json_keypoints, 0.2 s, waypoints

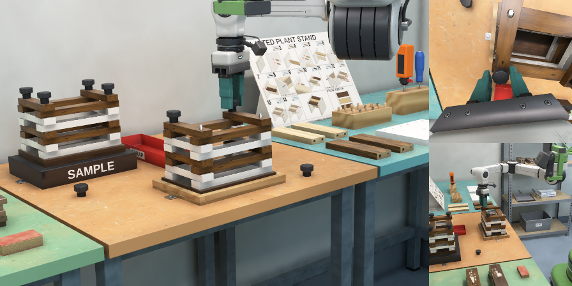R 829 -48 977, 0 0 -100, -43 90 0, 38. Base. Camera -577 856 1280, 83 -50 -23, -52 -85 -3
{"arm": {"points": [829.4, -48.6, 1096.8, 841.8, -74.5, 976.8, 816.7, -22.3, 976.9]}, "base": [0.0, 0.0, 0.000]}

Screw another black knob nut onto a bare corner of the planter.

{"arm": {"points": [829.4, -48.5, 1096.7, 833.6, -57.6, 976.7, 824.8, -39.2, 976.7]}}
